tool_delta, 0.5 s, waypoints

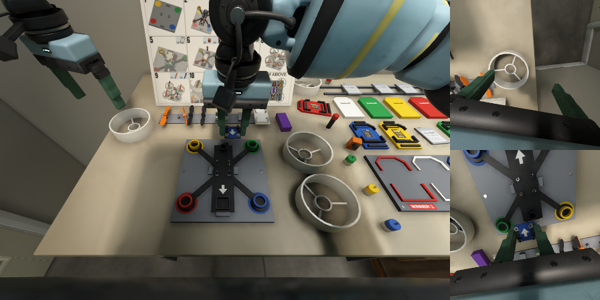R 17 255 259, -2 100 0, -100 -2 0, 35. L -290 217 322, 0 100 0, -94 0 34, 110. Base. Head 0 52. Camera 318, 0 79 62, 100 0 0

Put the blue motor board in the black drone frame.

R576521507501501500465 L500500500
